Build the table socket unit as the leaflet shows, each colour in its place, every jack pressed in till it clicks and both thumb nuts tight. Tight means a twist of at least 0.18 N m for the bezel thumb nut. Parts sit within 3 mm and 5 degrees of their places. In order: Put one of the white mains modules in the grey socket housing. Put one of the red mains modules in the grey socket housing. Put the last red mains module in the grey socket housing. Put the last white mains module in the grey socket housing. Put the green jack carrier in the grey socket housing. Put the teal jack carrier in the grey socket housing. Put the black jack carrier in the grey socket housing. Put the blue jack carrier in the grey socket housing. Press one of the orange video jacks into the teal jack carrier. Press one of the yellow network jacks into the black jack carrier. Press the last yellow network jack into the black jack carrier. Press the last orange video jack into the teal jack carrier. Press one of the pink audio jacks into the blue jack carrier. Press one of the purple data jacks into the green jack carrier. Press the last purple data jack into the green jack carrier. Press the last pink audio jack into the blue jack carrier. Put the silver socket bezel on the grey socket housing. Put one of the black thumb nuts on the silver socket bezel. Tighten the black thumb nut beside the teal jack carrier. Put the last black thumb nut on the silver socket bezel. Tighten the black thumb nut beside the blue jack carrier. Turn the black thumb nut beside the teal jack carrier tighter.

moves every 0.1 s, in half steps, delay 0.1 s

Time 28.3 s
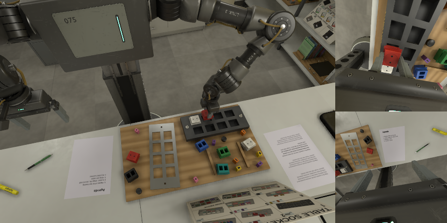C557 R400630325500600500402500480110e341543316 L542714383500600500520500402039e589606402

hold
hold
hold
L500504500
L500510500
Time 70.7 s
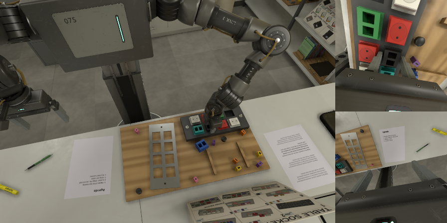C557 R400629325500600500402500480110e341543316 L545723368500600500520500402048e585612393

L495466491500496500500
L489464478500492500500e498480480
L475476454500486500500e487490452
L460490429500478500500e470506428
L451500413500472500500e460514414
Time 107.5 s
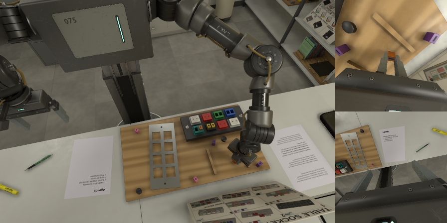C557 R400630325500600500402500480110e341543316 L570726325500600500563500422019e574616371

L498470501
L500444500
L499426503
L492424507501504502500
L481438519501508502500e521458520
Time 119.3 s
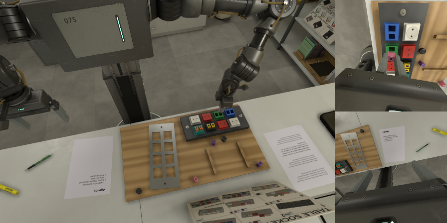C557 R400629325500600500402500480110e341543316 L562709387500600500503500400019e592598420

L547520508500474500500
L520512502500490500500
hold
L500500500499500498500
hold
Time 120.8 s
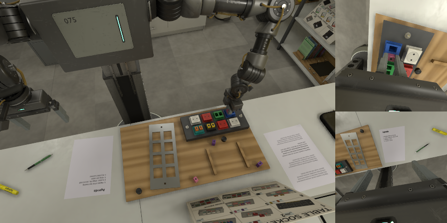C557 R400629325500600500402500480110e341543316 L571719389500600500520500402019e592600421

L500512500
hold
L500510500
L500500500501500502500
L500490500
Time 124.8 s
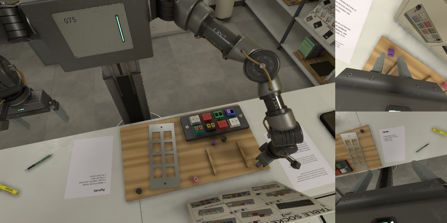C557 R400630325500600500402500480110e341543316 L596720320500600500416500445034e569613363

L499526503
L502522499
L502516499
L498510501
hold
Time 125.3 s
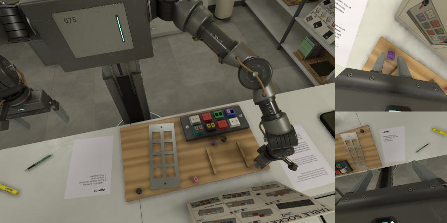C557 R400630325500600500402500480110e341543316 L596726320500600500416500445034e565619362

hold
hold
L500500500500500500478
hold
L500500500
hold
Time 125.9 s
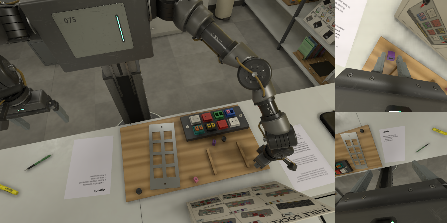C557 R400630325500600500402500480110e341543316 L596726320500600500416500445020e565619362

hold
hold
hold
L500500500500500500490
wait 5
L500486500
L500468500
L500442500
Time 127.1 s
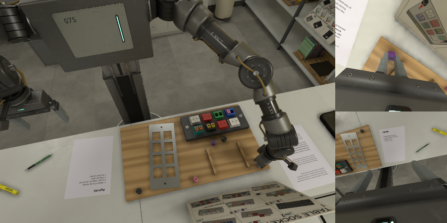C557 R400630324500600500402500480110e341543316 L596723320500600500416500445019e568616363

L499424504
L494420513500494500500e545420536
L484434528500486500500e546434546
L470460556501472502500
L458482579501460502500
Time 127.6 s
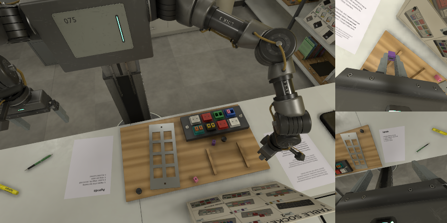C557 R399630324500600500402500480110e341543316 L593706326500600500423500437019e580600374

L447494597501450502500
L441498609501442502500
L438500614500440500500
L436502615500442500500
L437502613501442502500e519492584
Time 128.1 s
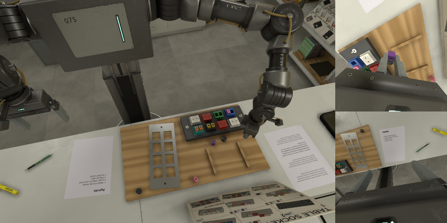C557 R400629325500600500402500480110e341543316 L580705351501600500458500409019e589598396

L437502613501442502500
L439500610501442502500
L442504607501446502500
L454516586501456502500
L466528564501466502500
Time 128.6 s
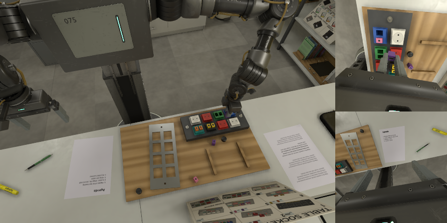C557 R400629325500600500402500480110e341543316 L564706380500600500508500400019e592597417

L480532536500480500500
L492528515
L499516503
L500506500
hold
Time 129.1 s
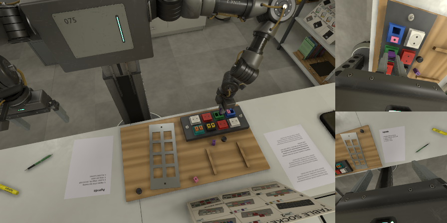C557 R400630324500600500402500480110e341543316 L561712386500600500520500402019e592600420

hold
L500502500
L499508498
L499512498
L500514500
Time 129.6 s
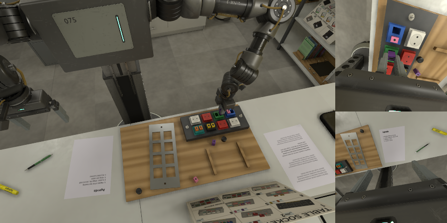C557 R400630325500600500402500480110e341543316 L561714386500600500520500402019e592601418

L499518503
L499522503
L500524500
L500522500
L500516500
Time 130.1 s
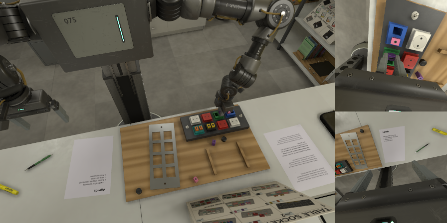C557 R400629325500600500402500480110e341543316 L560719386500600500520500402019e591603416

L500512500
hold
L500510500
L500500500
L500490500
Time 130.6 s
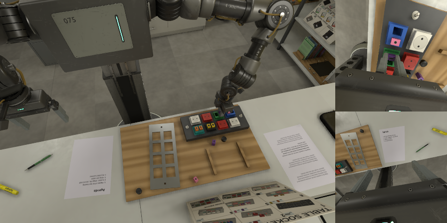C557 R399630325500600500402500480110e341543316 L560719387500600500520500402019e591604416

L500488500
hold
hold
hold
hold
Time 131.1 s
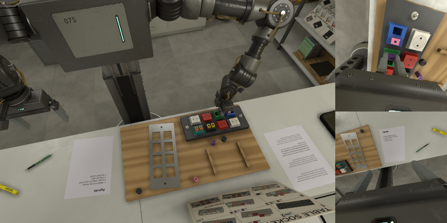C557 R399629325500600500402500480110e341543316 L560718387500600500520500402019e592603417

L500506500
L500510500500500500515e498502488
L498508501500500500509
hold
hold
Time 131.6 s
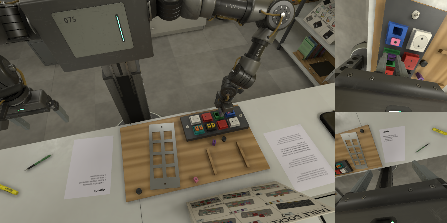C557 R400629325500600500402500480110e341543316 L560719386500600500520500402028e591603415

hold
L500490500
L499478498500500500506
L496468489500504500500
L491466473500508500500
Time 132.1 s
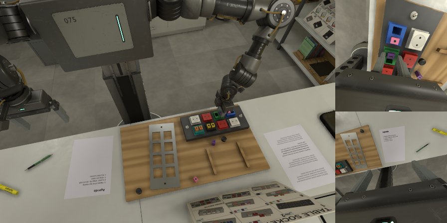C557 R400629325500600500402500480110e341543316 L560717386500600500520500402034e592602416

L482476445500518500500
L474490418502526499500
L465498398502534499500
L462500388500536500500e473512385
L463500392500534500500
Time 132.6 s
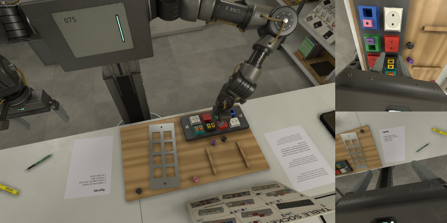C557 R400630325500600500402500480110e341543316 L554712367500600500498500400034e590603403

L468502407500530500500
L477518434500522500500
L485532461500514500500
L494534483
L499526496
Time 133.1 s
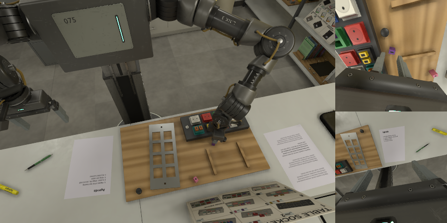C557 R400630325500600500402500480110e341543316 L547717348500600500477500403034e582607381

L500514500
hold
L501500502
hold
hold
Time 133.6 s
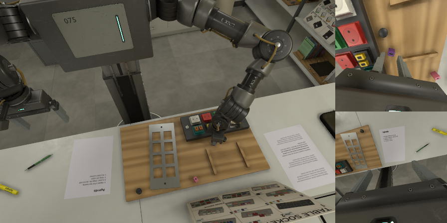C557 R400630325500600500402500480110e341543316 L547720348500600500477500403034e581609380

hold
L500512500
L500522500
L500526500
L500522500
L498516501
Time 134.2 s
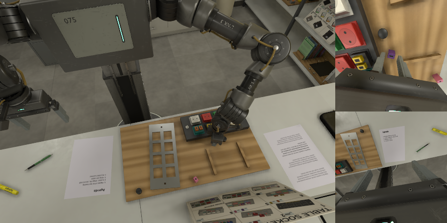C557 R400630325500600500402500480110e341543316 L548724348500600500477500403034e580612380

L500510500
hold
hold
hold
L500500500500500500478
hold
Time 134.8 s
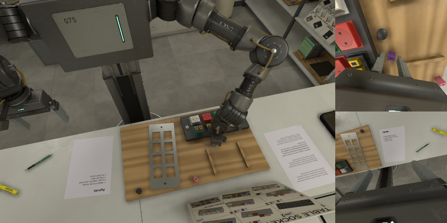C557 R400630325500600500402500480110e341543316 L548726348500600500477500403034e580613379

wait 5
L500500500500500500490
hold
hold
hold
hold
L500484500
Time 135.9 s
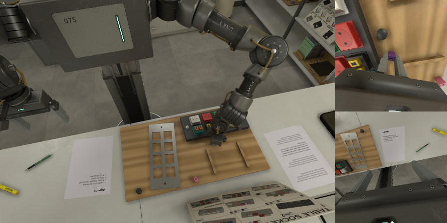C557 R400630325500600500402500480110e341543316 L548726348500600500477500403019e580613379

L500466500
L500438500
L499420503e518448511
L502428514500496500500
L507448534500488500500
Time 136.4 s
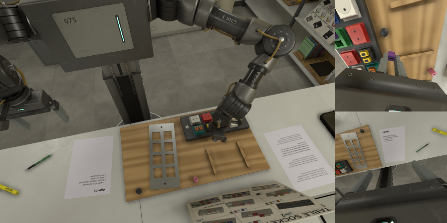C557 R400630325500600500402500480110e341543316 L548712349500600499477499403019e583606382

L513474567502478499500
L521492596502468499500
L525500618501462502500
L525502624500458500500
L519508605500464500500
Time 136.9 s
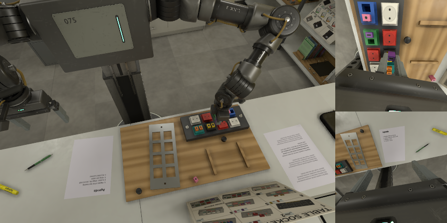C557 R400630324500600500402500480110e341543316 L553707371500600500504500400019e590601400

L514516577500474500500
L509522541500486500500
L503524516
L501516504
hold
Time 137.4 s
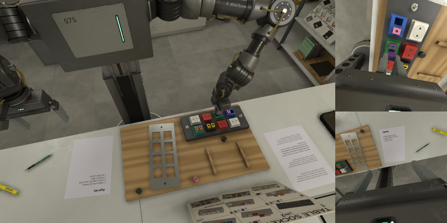C557 R400630325500600500402500480110e341543316 L555712385500600500520500402019e592601416

hold
hold
hold
L499504498
L497508499
